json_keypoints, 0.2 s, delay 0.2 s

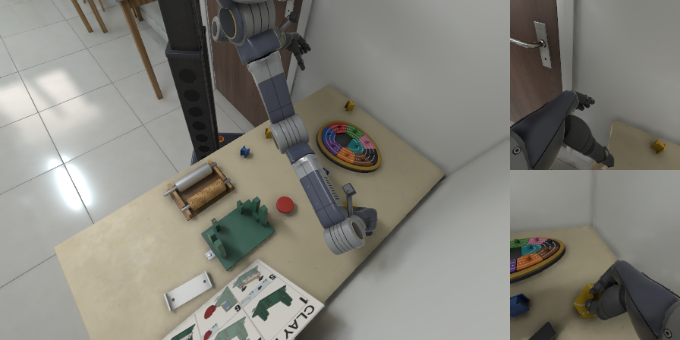R 420 -513 827, -1 54 -84, 100 2 0, 5, tips 15 29 125, 16 53 126, 6 43 71, -10 41 64, -22 39 57. L 309 60 947, 70 -19 -69, -26 -96 0, 96, tips 15 12 123, 21 -106 124, 4 -106 125, -13 -107 122, -28 -104 102. Base. Camera 82 -778 1522, 5 50 -87, 100 0 5
{"right": {"points": [421.9, -578.1, 927.7, 407.7, -513.1, 827.0, 432.5, -512.5, 827.0], "thumb": [15.4, 28.6, 124.9], "index": [16.4, 53.5, 126.0], "middle": [6.5, 43.5, 71.3], "ring": [-9.8, 40.9, 63.6], "little": [-21.7, 39.4, 57.4]}, "left": {"points": [226.0, 82.9, 1030.5, 294.2, 4.0, 947.6, 324.7, 115.9, 947.2], "thumb": [15.0, 12.0, 123.1], "index": [21.1, -105.7, 124.2], "middle": [4.0, -106.2, 125.3], "ring": [-12.5, -106.9, 121.6], "little": [-28.1, -104.4, 102.2]}, "base": [0.0, 0.0, 0.000]}

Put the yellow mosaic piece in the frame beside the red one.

{"right": {"points": [428.7, -570.0, 954.2, 422.4, -503.8, 853.8, 442.4, -504.9, 853.9], "thumb": [14.9, 34.4, 124.5], "index": [16.9, 51.7, 124.8], "middle": [6.5, 43.5, 70.6], "ring": [-9.9, 41.2, 62.7], "little": [-21.5, 39.4, 57.7]}, "left": {"points": [226.0, 82.8, 1030.4, 294.3, 3.7, 947.6, 324.8, 115.7, 947.2], "index": [21.1, -105.6, 124.2]}}
